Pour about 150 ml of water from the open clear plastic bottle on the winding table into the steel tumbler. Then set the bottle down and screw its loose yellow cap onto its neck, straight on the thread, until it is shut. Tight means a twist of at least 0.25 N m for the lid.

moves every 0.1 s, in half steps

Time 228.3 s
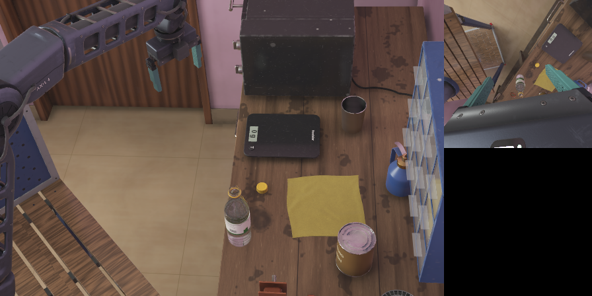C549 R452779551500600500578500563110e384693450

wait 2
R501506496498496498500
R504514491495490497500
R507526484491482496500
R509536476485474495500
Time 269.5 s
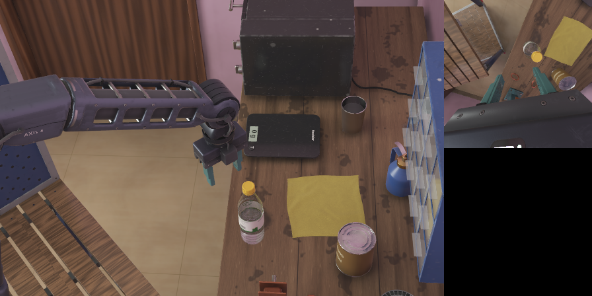C549 R478802492500600500584500554062e381689434

hold
hold
hold
hold
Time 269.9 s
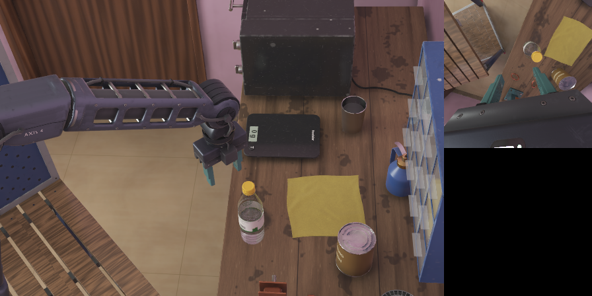C549 R478802492500600500584500554062e381689434

hold
hold
hold
hold
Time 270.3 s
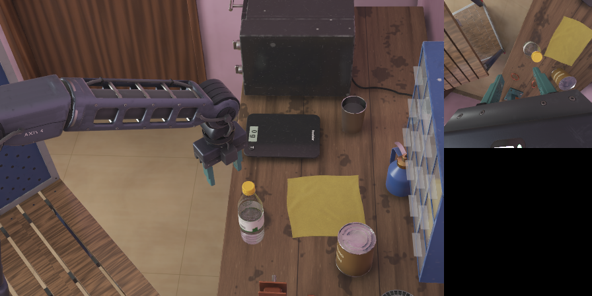C549 R478802492500600500584500554062e381689434

hold
hold
hold
hold
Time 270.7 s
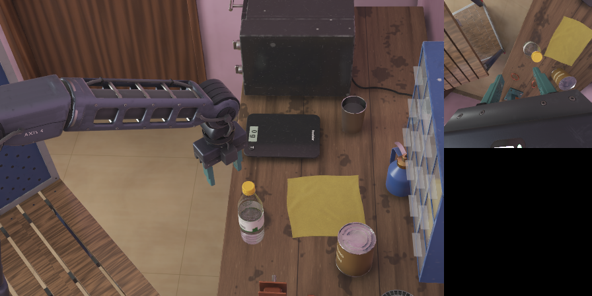C549 R478802492500600500584500554062e381689434

done
